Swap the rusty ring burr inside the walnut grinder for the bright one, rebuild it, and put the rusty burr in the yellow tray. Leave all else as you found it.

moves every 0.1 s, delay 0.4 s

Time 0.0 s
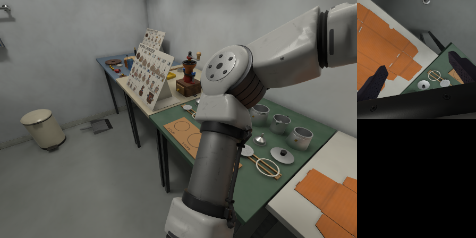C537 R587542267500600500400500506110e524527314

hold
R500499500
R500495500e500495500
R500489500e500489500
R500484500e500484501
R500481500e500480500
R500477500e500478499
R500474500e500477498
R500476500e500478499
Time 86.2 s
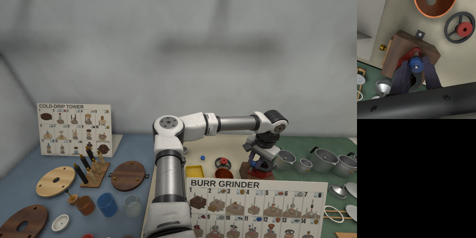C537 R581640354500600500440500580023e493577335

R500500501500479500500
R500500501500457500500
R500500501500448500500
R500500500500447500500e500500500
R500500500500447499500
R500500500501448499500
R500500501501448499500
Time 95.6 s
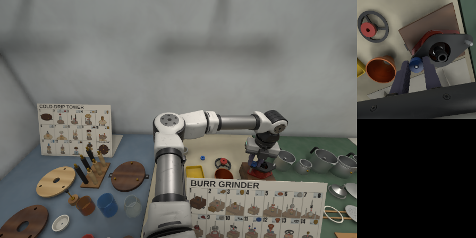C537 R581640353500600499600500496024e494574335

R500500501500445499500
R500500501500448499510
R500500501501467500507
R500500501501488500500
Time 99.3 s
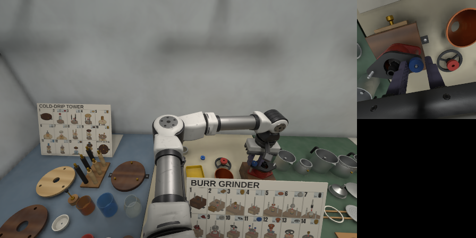C537 R581639354500600500404500528031e493577335

hold
R500500500500500500469
hold
hold
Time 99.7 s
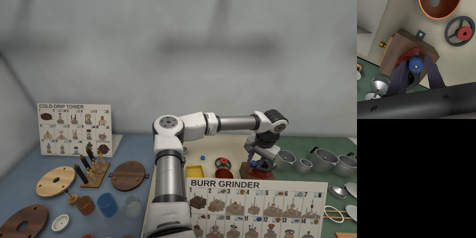C537 R581639354500600500436500577031e493577335

hold
hold
hold
R500500500500496500500
R500500500500477500500
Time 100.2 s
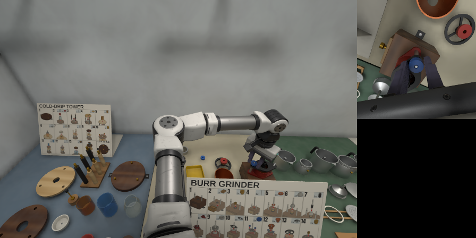C537 R581639354500600500437500577024e493577335

R500500500500456500500e500501500
R500500500500447500500
R500500500500445500500
R500500500500444500500
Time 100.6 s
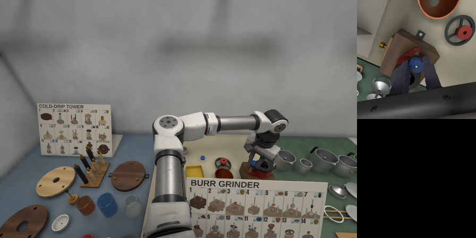C537 R581639354500600500426500567024e493577335

R500500500500444499500
R500500500500445499500e498503500
R500500500500445499500
R500500500500444499500
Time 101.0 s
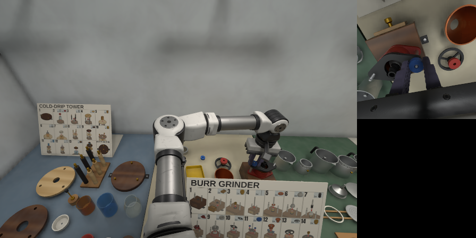C537 R581640354500600500400500492024e494577335

R500500500501444499500
R500500500501444499500
R500500500500444499500
R500500501500445499500
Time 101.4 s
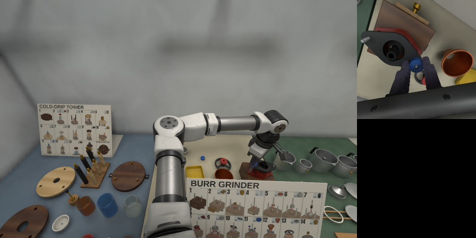C537 R581640354500600500439499421024e493577335

R500500501501445500500
R500500501501444500500
R501500501501444499500
R500500501501444499500
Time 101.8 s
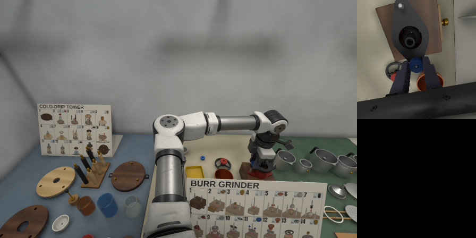C537 R581640354500600500517500402024e493576335

R500500501500445500500e500501500
R500500501500445500500
R500500501501444499500
R500500501501444499500
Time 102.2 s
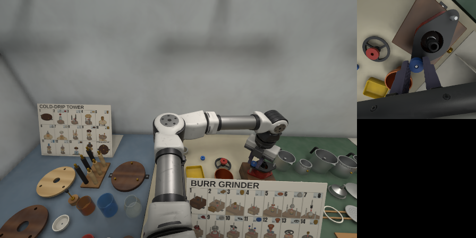C537 R581640353500600500585500447023e493575335

R500500501500444500500
R500500501500444500500
R500500500500445499500
R501500500500445499500
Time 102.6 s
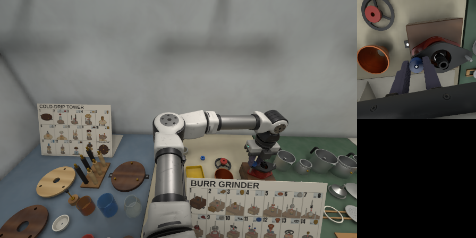C537 R581640354500600500596500527023e493574335

R501500500500448500510e501500500
R501500501501467500508
hold
hold
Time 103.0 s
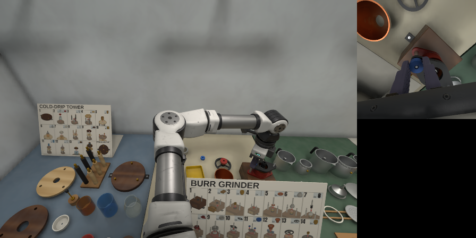C537 R581640354500600500545500590023e494572335

R501500501500500499500
hold
hold
hold
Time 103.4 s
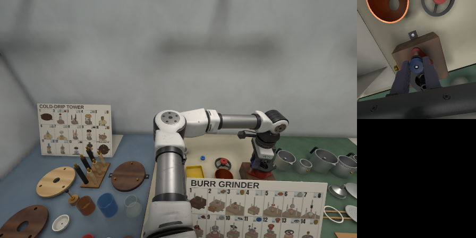C537 R581640354499600500517500599033e494573335

R500500500500524500500
R500500500500547501500
R500500499500555501500
R500500499500555500500
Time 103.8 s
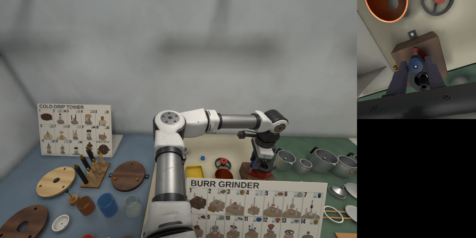C537 R581640354500600500517500599031e494573335

R500500500500555500500
R500500500500555501500
R500500500500556501500
R500500500500556500500
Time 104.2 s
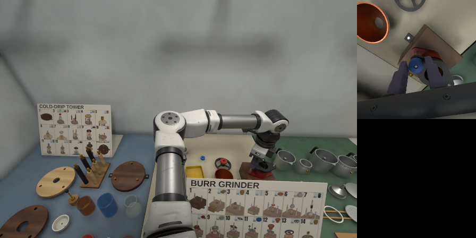C537 R581640354500600500580500560031e494574335

R499500500500555500500
R500500500500555500500
R500500500500556501500
R500500501500556501500
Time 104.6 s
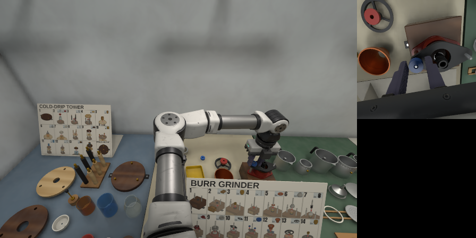C537 R581640354500600500598500481031e494574335

R500500500500555500500e498505500
R500500500500555500500
R500500500500556500500
R500500500500556501500
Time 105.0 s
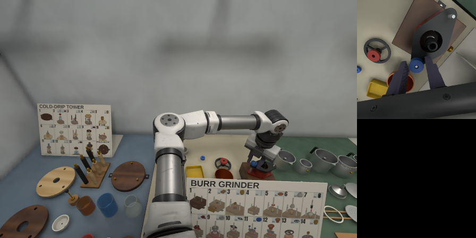C537 R581640354500600500552500415031e494575335

R500501500500555501500
R500501500500555501500
R500500500500555500500
R500500500500556500500
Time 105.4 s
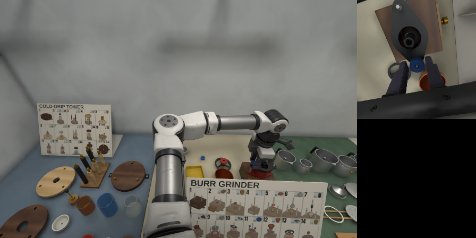C537 R581639354500600500472500404031e493576335

R500500500500556501500
R500500500500555501500
R500500500500555501500
R500500500500552501500
